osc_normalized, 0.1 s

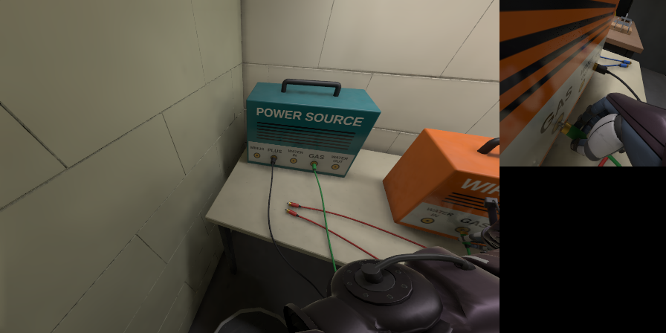R 8 -716 856, 39 -20 -90, -73 -67 -17, 10, tips 11 28 104, 20 51 106, 5 52 105, -8 35 47, -18 35 43. Base. Head -28 43. Camera 121 -42 1360, 65 -34 -68, -46 -89 0

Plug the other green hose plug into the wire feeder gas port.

[0.000, 0.000, 0.000, 0.000, 0.000, 0.000, 1.00, 0.000, 0.000, 0.000, 0.000, 0.000, 0.000, 0.000, 0.000, 0.000, 0.000, 0.000, 0.000, 0.000, 0.000, 0.000, 0.000, 0.000, 0.000, 0.000, 0.000]
